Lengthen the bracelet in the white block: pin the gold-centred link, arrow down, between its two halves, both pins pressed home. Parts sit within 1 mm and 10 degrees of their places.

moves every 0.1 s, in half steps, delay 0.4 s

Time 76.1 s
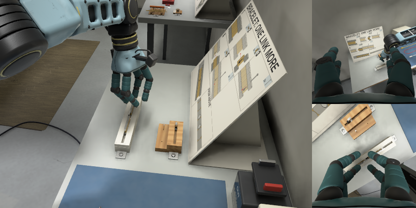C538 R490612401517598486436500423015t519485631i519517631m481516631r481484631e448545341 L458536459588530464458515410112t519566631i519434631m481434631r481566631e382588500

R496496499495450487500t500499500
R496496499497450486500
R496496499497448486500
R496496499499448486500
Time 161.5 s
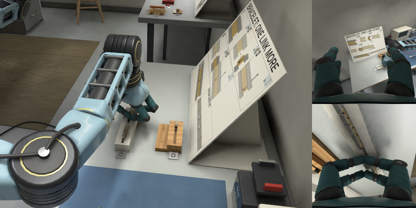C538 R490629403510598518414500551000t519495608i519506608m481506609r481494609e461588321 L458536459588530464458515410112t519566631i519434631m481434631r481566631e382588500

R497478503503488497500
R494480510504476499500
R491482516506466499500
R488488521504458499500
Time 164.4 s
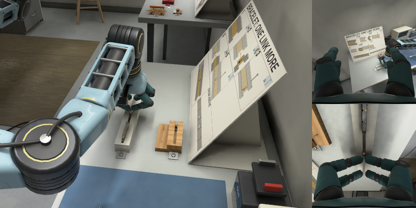C538 R487625409502597523401500511005t519489609i519511609m481511610r481489610e461586326 L458536459588530464458515410112t519566631i519434631m481434631r481566631e382588500

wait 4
R498496498
R498494498
R499488496
R499482496
R499480494
R497486497
hold
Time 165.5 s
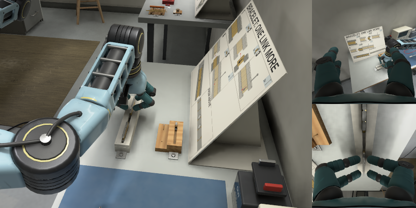C538 R487625409502597523401500511011t519486609i519514609m481514610r481486610e461586326 L458536459588530464458515410112t519566631i519434631m481434631r481566631e382588500

hold
hold
hold
hold
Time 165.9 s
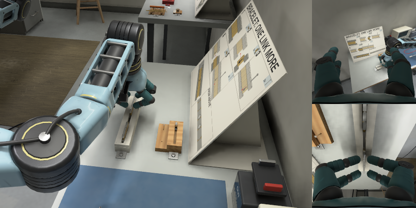C538 R487622409503597522401500511011t519486609i519514609m481514610r481486610e461585325 L458536459588530464458515410112t519566631i519434631m481434631r481566631e382588500

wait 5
R496496481t500505500i500495501m500494500r500505500
R493496461498500500500i500495501
R490496430t500505500i500495500r500505500
R487496409t500505500i500495500m500494500r500506500
R486500394498502500500t500505500i500495500r500505500
R486504392t500501499i500498498m500498498r500502498
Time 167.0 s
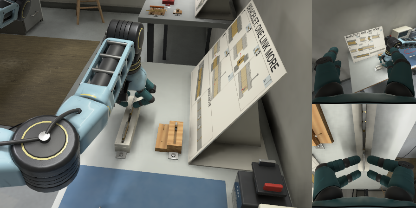C538 R487622408502597523401500511010t519487609i519513609m481513610r481487610e461585325 L458536459588530464458515410112t519566631i519434631m481434631r481566631e382588500

R487506409t500503498i500495497m500495497r500505497
R489506427497500503500t500502498i500496497m500496497r500504497
R491504453497500503500
hold
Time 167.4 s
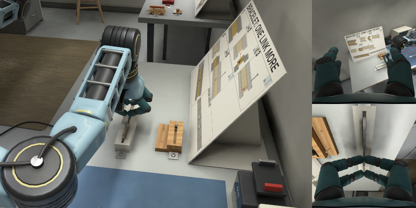C538 R486622397503597522401500511000t519493610i519507610m481507610r481493610e461586314 L458536459588530463458515410112t519566631i519434631m481434631r481566631e382588500

Rr500503498
hold
Rm500497498r500502498
Rt500501499i500498498m500498498
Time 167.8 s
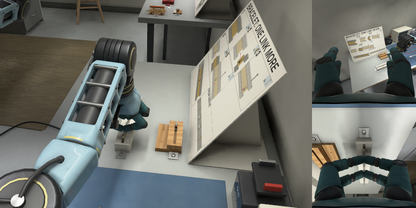C538 R484623385503598521401500512000t519494609i519506609m481506609r481494609e460588302 L458536459588530463458515410112t519566631i519434631m481434631r481566631e382588500

hold
R498504492
R497512488
R497518488i500498499
R497520495r500502499
R499516506
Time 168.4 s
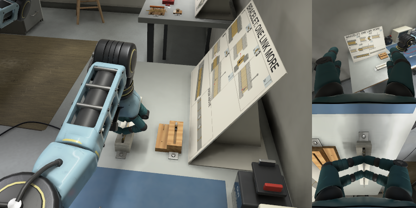C538 R484623383502598520401500512000t519494609i519506609m481506609r481493609e460588301 L458536459588530464458515410112t519566631i519434631m481434631r481566631e382588500

R500508516
R501502522t500501499
R501500524m500498499r500501499
R501500524m500498498r500502498
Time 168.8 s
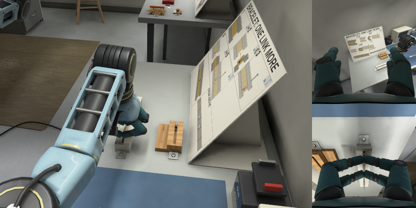C538 R484625382502598520401500512000t519494609i519506609m481506609r481493609e459589300 L458536459588530464458515410112t519566631i519434631m481434631r481566631e382588500

R501500524
R501500520
R502500516
R500500510t500502500m500497499r500503499
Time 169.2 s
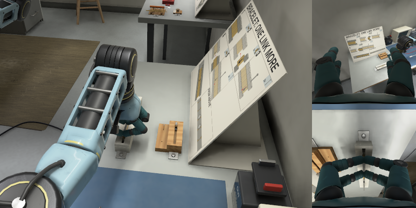C538 R484626385502598520401499512000t519493608i519506609m481506609r481493609e460589303 L458536459588530464458515410112t519566631i519434631m481434631r481566631e382588500

Ri500497499
hold
hold
Rt500502499i500496498m500496498r500504498
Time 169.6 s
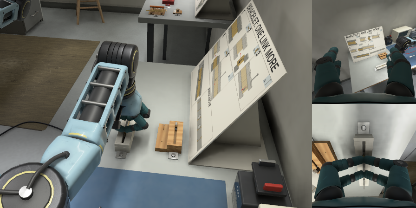C538 R485626389502598520401499512000t519494608i519506609m481506608r481493608e461589306 L458536459588530464458515410112t519566631i519434631m481434631r481566631e382588500

R498496500
R498484502t500500499i500499499m500499499r500501499
R501474514t500496500i500504500m500504500r500497500
R504470544502498500500t500494500i500506500m500506500r500495500
R506476572r500495500
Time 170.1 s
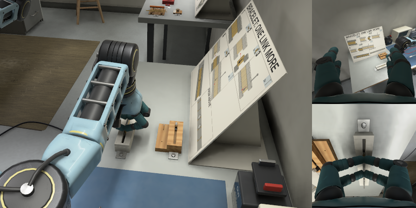C538 R485626389502598520401500512000t519494609i519506609m481506609r481494609e461589307 L458536459588530464458515410112t519566631i519434631m481434631r481566631e382588500

R508488590500496500500
R508498590
R506506570
R503510549502498498500
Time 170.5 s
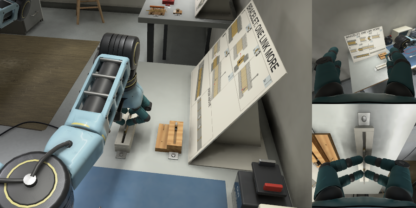C538 R485623393502598521401499511004t519490609i519510609m481509609r481491609e461587310 L458536458588530464458515410112t519566631i519434631m481434631r481566631e382588500

hold
R498504511
hold
R498500500
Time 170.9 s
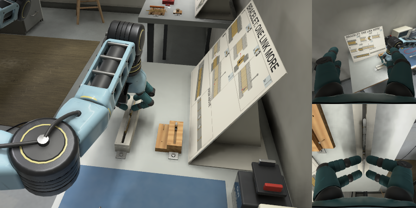C538 R487623406501598520400499510008t519488609i519512609m481512609r481488609e461585324 L458536459588530464458515410112t519566631i519434631m481434631r481566631e381588500

hold
hold
hold
hold
hold
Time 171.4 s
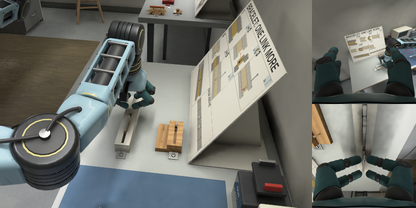C538 R487623409502598521400500509008t519488609i519512609m481512609r481488609e461585326 L458536459588530464458515410112t519566631i519434631m481434631r481566631e382588500

hold
hold
R498502498
R500506498
R500508498
hold
R498504498
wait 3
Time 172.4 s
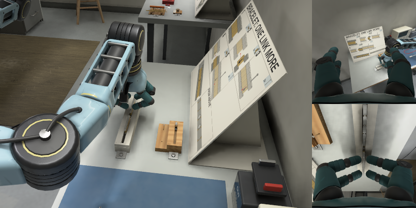C538 R487624409502598521400500509008t519488609i519512609m481512609r481488609e461585327 L458536459588530464458515410112t519566631i519434631m481434631r481566631e382588500

Rt500505500i500495500m500495500r500505500
hold
R498500498t500505500i500495500m500495500r500505500
Rt500505500i500495500m500495500r500505500
Rt500502499i500497498m500497498r500503498
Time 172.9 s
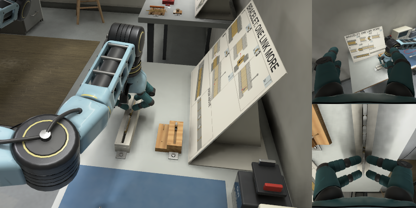C538 R487625409502598521400500509008t519488609i519512609m481512609r481488609e461585327 L458536459588530464458515410112t519566631i519434631m481434631r481566631e382588500

Rt500503498i500495497m500495497r500505497
R500500498t500502498i500496497m500496497r500504497
R500502498t500502499i500497498m500497498r500503498
hold
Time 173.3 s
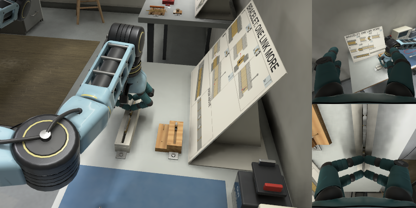C538 R487625409502598521400500509000t519493609i519507610m481507610r481493610e461585327 L458536459588530464458515410112t519566631i519434631m481434631r481566631e382588500

hold
R497500497t500502499i500496498m500495497r500505497
hold
hold
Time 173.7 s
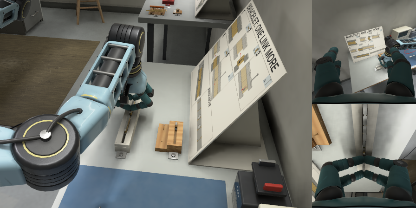C538 R487625409502598521400500509000t519494609i519505609m481506609r481494609e461585327 L458536459588530464458515410112t519566631i519434631m481434631r481566631e382588500

hold
hold
hold
R500498498
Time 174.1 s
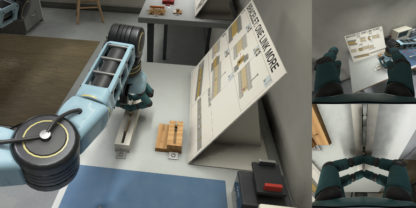C538 R487625409502598521400500509000t519495609i519505609m481506609r481494609e461586327 L458536459588530464458515410112t519566631i519434631m481434631r481566631e382588500

hold
R498496498
R497494497
R498494490
R496494482502502500500
